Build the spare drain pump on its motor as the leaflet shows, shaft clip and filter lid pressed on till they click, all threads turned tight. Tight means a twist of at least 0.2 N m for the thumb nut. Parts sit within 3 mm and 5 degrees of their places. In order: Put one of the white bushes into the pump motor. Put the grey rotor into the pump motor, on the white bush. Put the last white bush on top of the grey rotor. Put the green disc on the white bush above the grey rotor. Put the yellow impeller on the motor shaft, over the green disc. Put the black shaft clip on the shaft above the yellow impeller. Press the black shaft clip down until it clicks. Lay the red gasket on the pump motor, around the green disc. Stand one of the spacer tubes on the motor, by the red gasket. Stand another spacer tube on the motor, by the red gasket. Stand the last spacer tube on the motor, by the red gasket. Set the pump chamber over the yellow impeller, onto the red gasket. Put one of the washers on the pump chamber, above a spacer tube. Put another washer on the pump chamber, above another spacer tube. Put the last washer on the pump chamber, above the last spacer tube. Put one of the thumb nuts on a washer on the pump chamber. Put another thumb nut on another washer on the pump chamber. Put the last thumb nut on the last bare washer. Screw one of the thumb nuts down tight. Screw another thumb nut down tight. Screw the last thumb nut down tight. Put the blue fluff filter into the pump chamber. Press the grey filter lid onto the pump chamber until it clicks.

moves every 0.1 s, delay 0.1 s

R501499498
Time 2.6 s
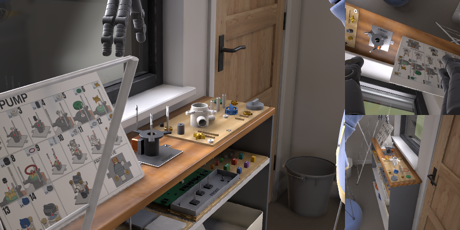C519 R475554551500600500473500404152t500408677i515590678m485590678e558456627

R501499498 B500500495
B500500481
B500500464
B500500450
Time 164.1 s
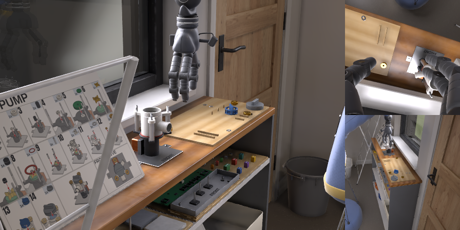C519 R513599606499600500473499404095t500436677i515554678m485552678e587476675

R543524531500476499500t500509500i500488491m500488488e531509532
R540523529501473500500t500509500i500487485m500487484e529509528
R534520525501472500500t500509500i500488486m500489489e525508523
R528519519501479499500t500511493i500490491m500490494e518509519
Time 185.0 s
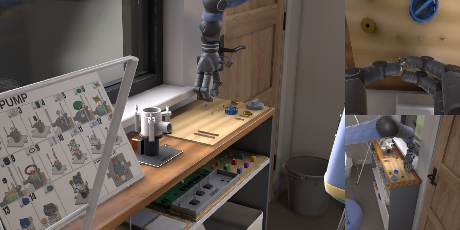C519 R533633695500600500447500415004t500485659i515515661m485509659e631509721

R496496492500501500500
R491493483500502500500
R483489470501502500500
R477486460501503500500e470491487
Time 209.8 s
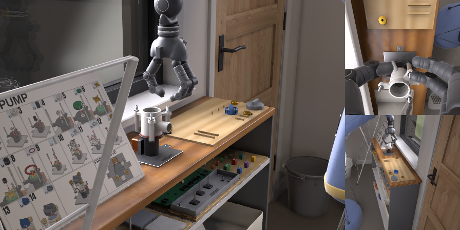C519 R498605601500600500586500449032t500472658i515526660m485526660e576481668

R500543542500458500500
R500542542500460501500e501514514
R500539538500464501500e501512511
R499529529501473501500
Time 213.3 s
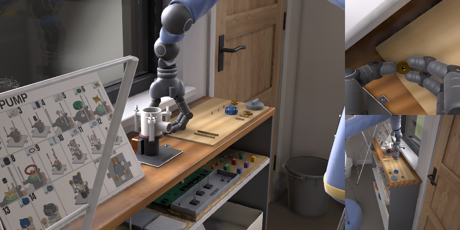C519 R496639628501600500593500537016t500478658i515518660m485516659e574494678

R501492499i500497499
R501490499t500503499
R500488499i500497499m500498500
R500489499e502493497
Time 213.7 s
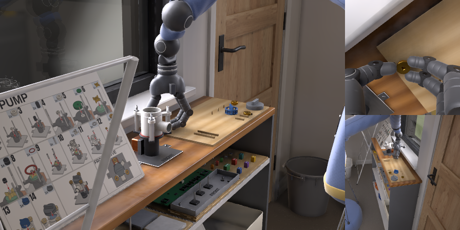C519 R496636628500600500593500537016t500478658i515518660m485515660e576492678

R500491499e501495497
hold
R500497498
Ri500496498
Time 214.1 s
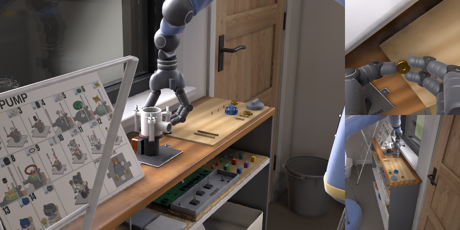C519 R496632628500600500593500537015t500479658i515518660m485515660e577489677

hold
R500498499
R500490499
R500481499
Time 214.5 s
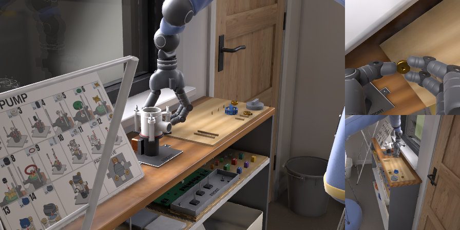C519 R496632628500600500593500537015t500479659i515518660m485515660e577489677

R500469497
R500461494
R498458486e508478488
R496462477501502500500e502480483
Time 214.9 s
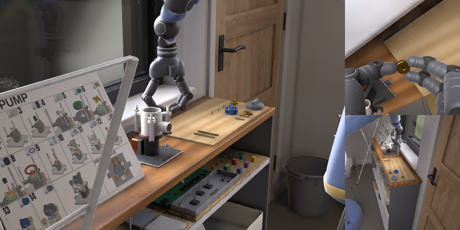C519 R496620627500600500593500537015t500479659i515518660m485515660e581483676

R493469464501510500500t500503499e493488480
R491477454500518500500i500496498m500498499e485497479
R489482447500521500500t500504498e479501476
R489485443500520500500e476503473
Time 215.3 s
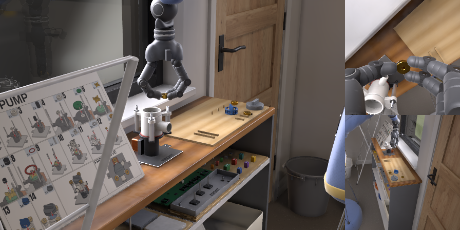C519 R494607613500600500597500524015t500479659i515518660m485515660e580476667

R490487442500519500500e475504472
R490488444500519500500e476505472
R492491453499519500500e479506476
R494495462499518500500
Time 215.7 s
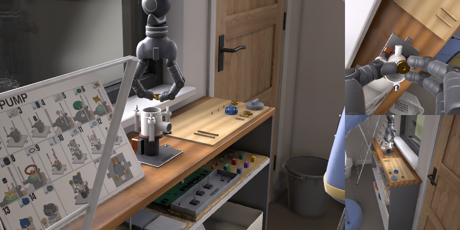C519 R489601589500600501600500494015t500479658i515518660m485515660e570477654

R494498468500511500500
R495502472
R497507478
R498510486
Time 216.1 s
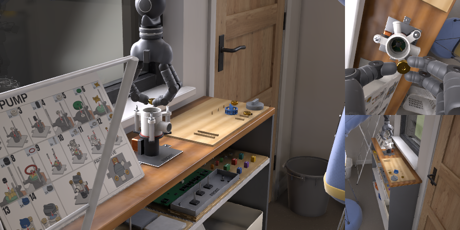C519 R487601575500600501597500477015t500479658i515518660m485515660e563479646

R499507494
R500502498499500500500
hold
hold
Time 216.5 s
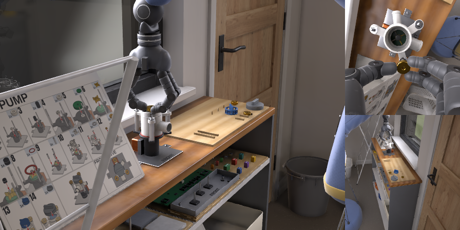C519 R486604572500600500597500477015t500479658i515518660m485515660e561481644

hold
R501500499
R500501499
R500502499
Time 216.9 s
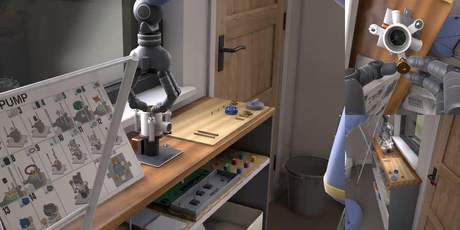C519 R486604572500600500597500477015t500479658i515518660m485515660e561481644

R500503499
R501503499
R501504499
R500504499
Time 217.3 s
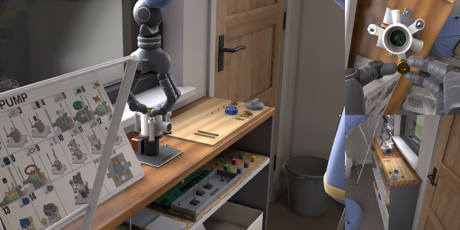C519 R486606572500600500597499477015t500479658i515518660m485515660e560482645

R500504499
R500504499
R501503499
hold
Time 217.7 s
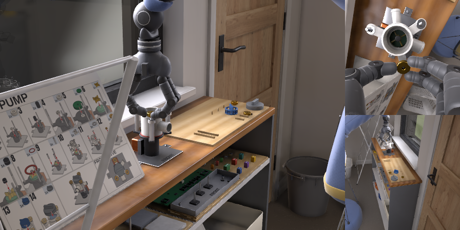C519 R486608572500600500597499477015t500479658i515518660m485515660e559484645

R501500499
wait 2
Rt500503499
Rt500501500i500499500m500499500
Rt500499500i500501500m500501500
Rt500498500i500502500m500502500
Rt500497500i500504500m500504500
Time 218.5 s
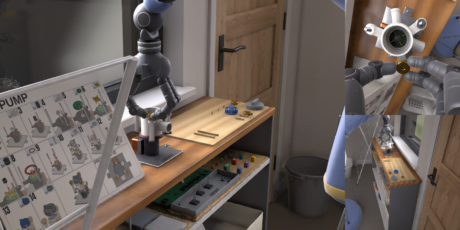C519 R486608572500600500597499477016t500478659i515518660m485515660e559484645

Rt500496500i500505500m500505500
Rt500495500i500505500m500509500
Rt500499500m500507500
Rm500504500
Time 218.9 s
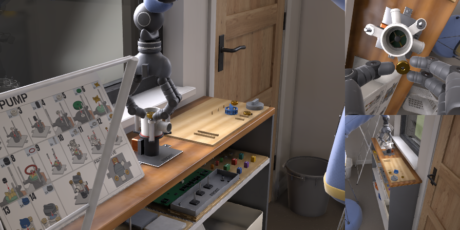C519 R486608572500600500597500477026t500473659i515523660m485520660e559484645

hold
R500498498
R500496498
R500492499
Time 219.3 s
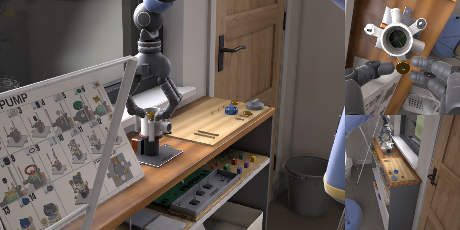C519 R486608572500600500597500477028t500474659i515524660m485524660e559484645

R500488499
R501486499
R501490499
hold
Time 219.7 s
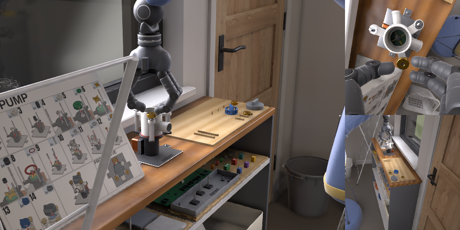C519 R486603572500600500597500477028t500474659i515524660m485524660e561482645

hold
hold
R503494504t500498500i500502500m500502500
R508488511e511491508
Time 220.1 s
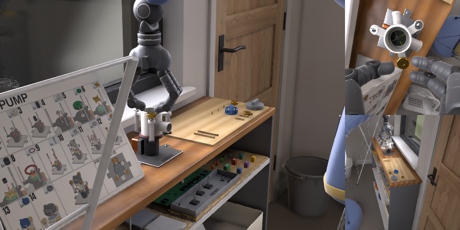C519 R486603572500600500597499477028t500474659i515524660m485524660e561481645

R515491523500497500500
R520498533500493500500
R522504539500483500500
R524507542500473500500
